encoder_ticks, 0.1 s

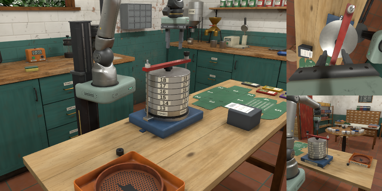R joints -2 11 -10 92 2 77 76, 503 -49 368, 0 0 -100, -99 -10 0, 46. Torso joints 519. Base. Camera 961 -1010 512, -51 79 -34, 84 54 0
2021,2171,1934,3100,2073,2924,2914,46,519,0,0,2048

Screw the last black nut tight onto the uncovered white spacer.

2101,2184,1916,3090,2079,2922,2662,46,519,0,0,2048
